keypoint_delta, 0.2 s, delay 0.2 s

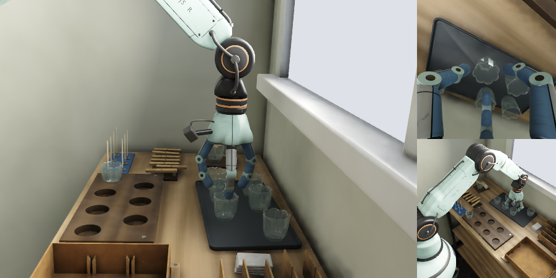R 49 313 817, 0 100 0, -5 0 100, 60, tips 0 -38 146, 33 19 147, -33 19 147. Base. Camera 390, 1 26 97, 100 -4 0

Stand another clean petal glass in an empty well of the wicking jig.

R500531500501501496501501505t500500500i500500500m500500500
